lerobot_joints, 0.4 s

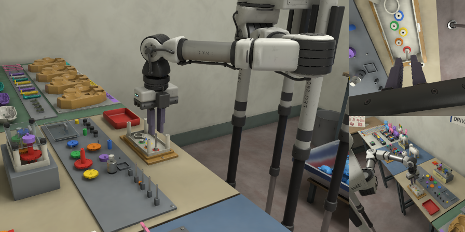R joints -70 94 91 127 88 87 34, 623 47 72, 0 0 -100, -100 1 0, 16. Torso joints 615. Base. Camera 1036 792 457, -50 -78 -38, -85 53 3
{"j1.pos": -70.5, "j2.pos": 93.5, "j3.pos": 90.8, "j4.pos": 126.8, "j5.pos": 87.7, "j6.pos": 87.1, "j7.pos": 34.1, "grip.pos": 15, "t1.pos": 615.5, "forward.pos": 0.0, "left.pos": 0.0, "turn_left.pos": 0.0}

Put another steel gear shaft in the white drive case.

{"j1.pos": -70.4, "j2.pos": 95.2, "j3.pos": 88.1, "j4.pos": 115.6, "j5.pos": 84.5, "j6.pos": 89.4, "j7.pos": 45.0, "grip.pos": 15, "t1.pos": 615.5, "forward.pos": 0.0, "left.pos": 0.0, "turn_left.pos": 0.0}
